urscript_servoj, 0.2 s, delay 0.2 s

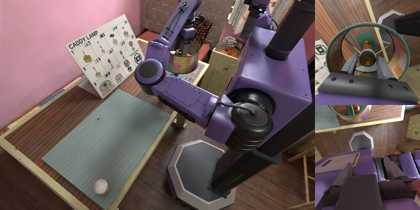R joints 139 52 115 133 109 134 -129, 147 -145 1166, 0 0 -100, 0 -100 0, 94. L joints 87 -5 112 89 -34 -147 -156, 375 -116 1010, 0 0 -100, -79 61 0, 56. Torso joints 683. Base. Camera 175 546 1436, 26 -58 -77, -89 -46 5
servoj([2.4226, 0.8996, 2.0058, 2.3286, 1.9095, 2.3321, -2.2533]) # right
rq_move(0) # right
servoj([1.5142, -0.0823, 1.9573, 1.5499, -0.5979, -2.5732, -2.7244]) # left
rq_move(104) # left
set_torso([0.683])
set_base([0.000, 0.000, 0.0000])

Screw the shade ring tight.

servoj([1.5735, -0.0634, 1.9113, 1.5459, -0.6159, -2.4675, -2.5361]) # left
